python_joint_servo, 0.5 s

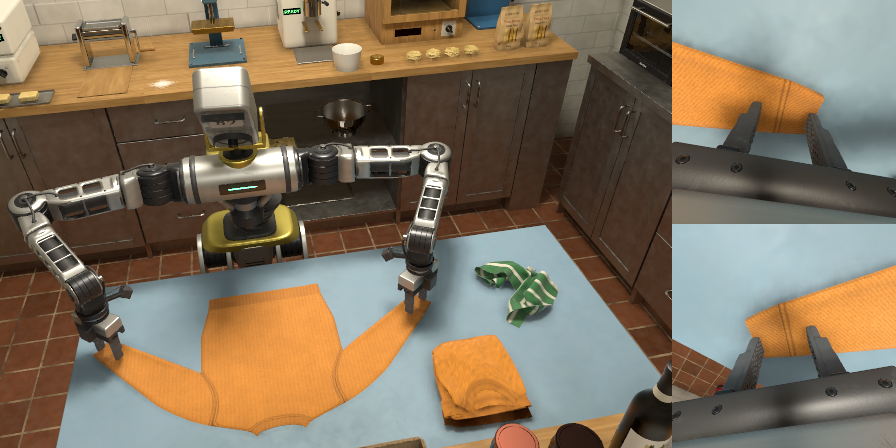R joints 102 81 -112 116 -93 80 -106, 358 -367 844, 0 0 -100, 63 78 0, 50. L joints 94 85 -103 112 -93 81 -113, 357 403 844, 0 0 -100, -63 78 0, 50. Torso joints 345. Base. Camera 1356 33 1932, -78 13 -62, 18 98 -2
right.servo_j([1.782, 1.418, -1.963, 2.032, -1.627, 1.392, -1.847])
right.gripper.move(0.050)
left.servo_j([1.634, 1.483, -1.796, 1.961, -1.627, 1.420, -1.976])
left.gripper.move(0.050)
torso.move(0.345)
base.move(0.000, 0.000, 0.000)

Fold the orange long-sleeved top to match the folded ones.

right.servo_j([1.810, 1.406, -2.038, 2.023, -1.640, 1.344, -1.845])
left.servo_j([1.611, 1.472, -1.811, 1.954, -1.642, 1.385, -1.970])
torso.move(0.346)
